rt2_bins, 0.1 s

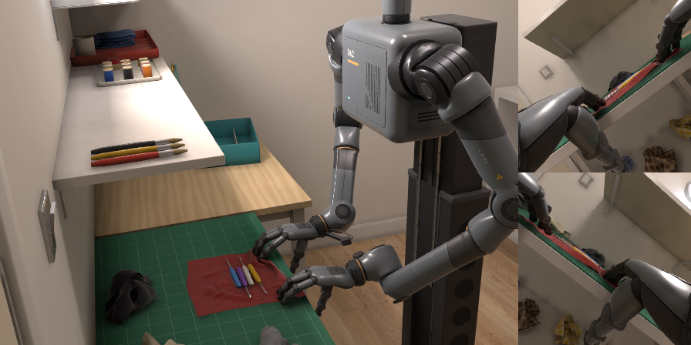R 331 -103 759, 62 2 -79, 79 2 62, 96, tips 16 -11 122, 29 102 124, 6 105 125, -18 105 121. L 338 95 758, 62 -7 -78, -78 7 -62, 96, tips 17 11 122, 29 -103 124, 6 -105 125, -18 -105 121. Base. Camera 732 1206 1581, -25 -89 -38, -95 29 -6

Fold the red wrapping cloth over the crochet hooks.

0 126 128 128 128 128 128 34 128 128 128 128 127 128 128 128 128 128 128 128 126 128 128 128 128 128 1 128 128 128 128 128 128 128 128 128 128 128 128 128 128 128
